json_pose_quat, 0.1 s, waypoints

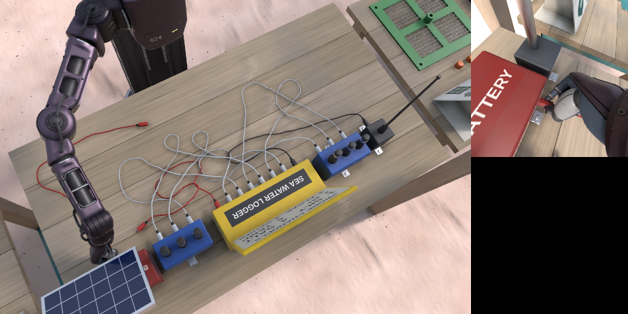R 620 -424 47, 38 36 -85, -5 -91 -41, 0, tips 8 32 102, 13 51 107, 6 38 53, -9 36 47, -18 35 43. Base. Camera 818 -221 1231, -25 20 -95, 49 87 6
{"arm": {"position": [0.620, -0.424, 0.047], "rotation": [0.202, -0.960, 0.065, -0.182], "gripper": 0.000, "thumb": [0.008, 0.032, 0.102], "index": [0.013, 0.051, 0.107], "middle": [0.006, 0.038, 0.053], "ring": [-0.009, 0.036, 0.047], "little": [-0.018, 0.035, 0.043]}, "base": [0.000, 0.000, 0.000]}

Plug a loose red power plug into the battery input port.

{"arm": {"position": [0.618, -0.424, 0.047], "rotation": [0.205, -0.959, 0.061, -0.186], "thumb": [0.008, 0.030, 0.102], "index": [0.013, 0.054, 0.107], "middle": [0.006, 0.037, 0.054], "ring": [-0.009, 0.035, 0.047], "little": [-0.018, 0.034, 0.043]}, "base": [0.000, 0.000, 0.002]}
